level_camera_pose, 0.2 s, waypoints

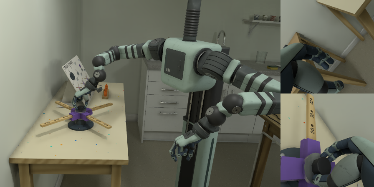R -285 515 1260, -1 100 -1, -98 -1 -20, 30, tips 10 17 105, 20 59 105, 5 58 105, -9 35 48. L 190 503 809, 2 100 0, 100 -2 4, 34, tips 12 -16 104, 20 -63 106, 5 -63 105, -8 -34 56. Base. Camera 620, 2 31 95, 100 -7 0
R429629565499600499402499480030t500500500i500500500m500500500r500500500 L547626452502600500600498504034t500500500i500500500m500500500r500500500 B500500500

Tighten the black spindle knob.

R429629565500600499412499452031t501500500i500502500m500501500 L547626452502600500600498504035r500500499
